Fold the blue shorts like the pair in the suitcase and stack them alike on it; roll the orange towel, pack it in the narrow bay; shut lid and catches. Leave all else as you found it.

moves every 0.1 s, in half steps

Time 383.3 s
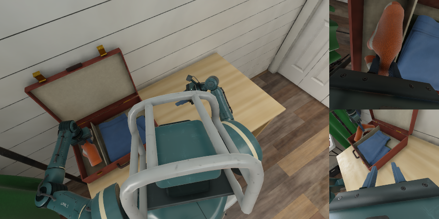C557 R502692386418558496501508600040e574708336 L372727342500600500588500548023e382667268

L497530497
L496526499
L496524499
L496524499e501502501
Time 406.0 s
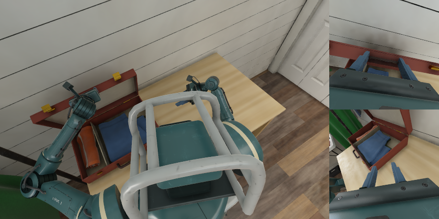C557 R503692385418558496501508600040e574708336 L399646371457552574587500550080e381647275

L493502510 B495500500
L491502511 B494500500
L490502515 B492500500
L488502517 B491500500
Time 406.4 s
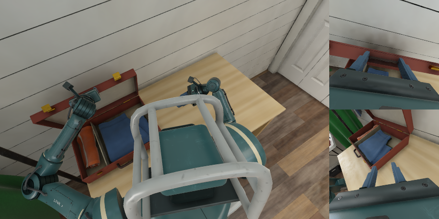C557 R504692383418558496501508600040e575708333 L399646371457552574587500550080e382647274

L488502517 B489500500
L488502520 B488500500
L487502521 B488500500
L485502522 B487500500
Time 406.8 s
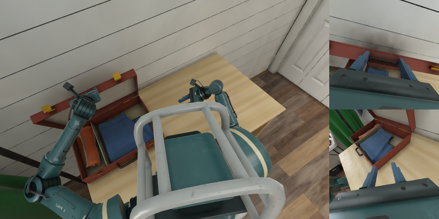C557 R506692378418558496501508600040e578708329 L399646370457552574587500550080e386648272

L484502524 B486500500
L484502524 B485500500
L484502527 B485500500
L484500527 B484500500
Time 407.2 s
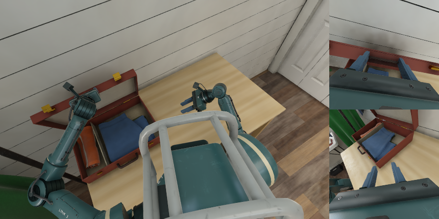C557 R509692373418558496501508600040e581708324 L400646370457552574587500550080e390648269

L483502528 B483500499
L483502528 B483500499
L484500527 B483500500
L484500529e508486517 B483500500
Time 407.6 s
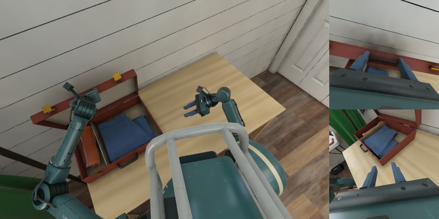C557 R513692367418558496501508600040e584708318 L400646370457552574587500550080e395647267

L484500529 B482500500
L484500527 B482500500
L485500525 B483500500
L485500525 B483500500
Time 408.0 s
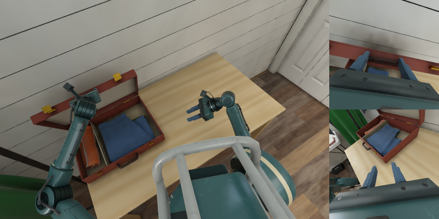C557 R517692360418558496501508600040e588708311 L400647370457552574587500550080e400646263

L484498527 B484500500
L485498525 B484500500
L487498524 B485500500
L487498521 B485500500
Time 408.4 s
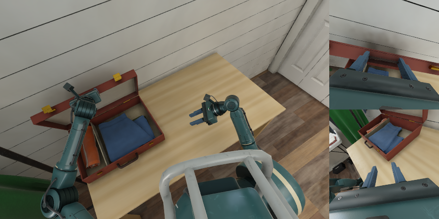C557 R520692354418558496501508600040e591708305 L400647370458552574587500550080e406645261

L487498521 B486500500
L488498520 B487500500
L488498517 B488500500
L490498515 B489500500
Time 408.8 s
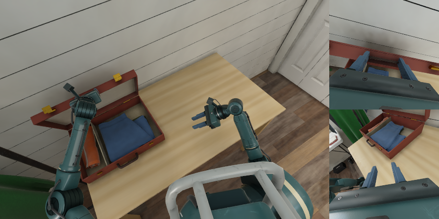C557 R522692350418558496501508600040e594708300 L400647369458552574587500550080e411645260

L491496514 B490500500
L493496513 B491500500
L493496510 B492500500
L496496507 B493500500
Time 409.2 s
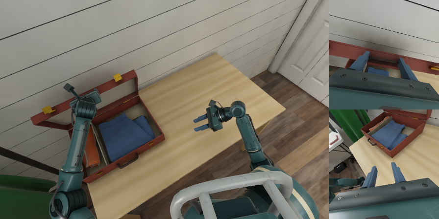C557 R524692346418558496501508600040e596708297 L400647369458552574587500550080e415644259

L496496504 B495500500
L497496503 B496500500
hold
L499496499
